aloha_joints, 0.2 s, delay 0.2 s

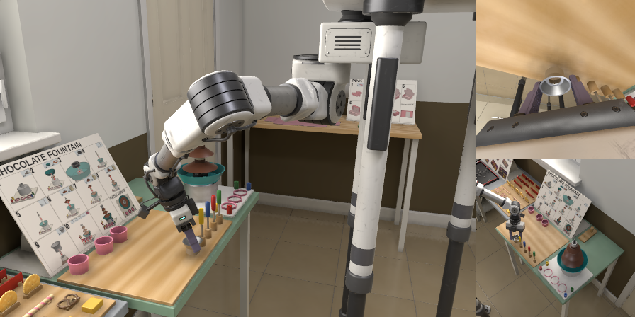R joints -72 99 123 120 77 61 -72, 541 87 48, -27 -19 -94, 58 -82 0, 51. Torso joints 673. Base. Camera 176 947 562, 26 -92 -29, -96 -27 0
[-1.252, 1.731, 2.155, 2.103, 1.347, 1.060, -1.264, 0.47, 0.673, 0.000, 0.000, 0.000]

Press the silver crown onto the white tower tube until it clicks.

[-1.293, 1.826, 2.045, 2.163, 1.236, 1.118, -1.256, 0.36, 0.673, 0.000, 0.000, 0.000]
